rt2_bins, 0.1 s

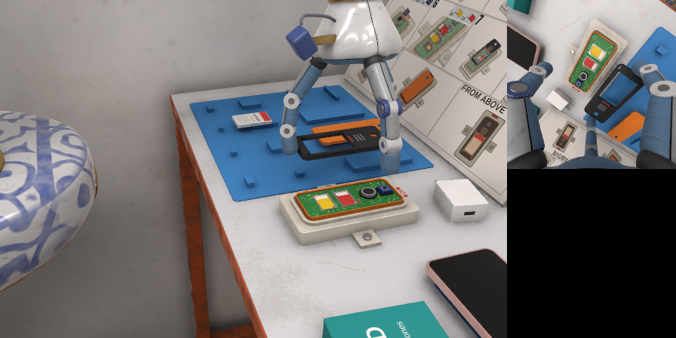R 504 -124 74, -3 -24 -97, 6 97 -24, 126, tips 0 -70 148, 63 35 147, -62 35 147. Camera 228 -538 337, 30 80 -52, 93 -36 -1

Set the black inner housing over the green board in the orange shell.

0 124 117 126 126 130 127 56 128 128 128 128 128 128 128 128 128
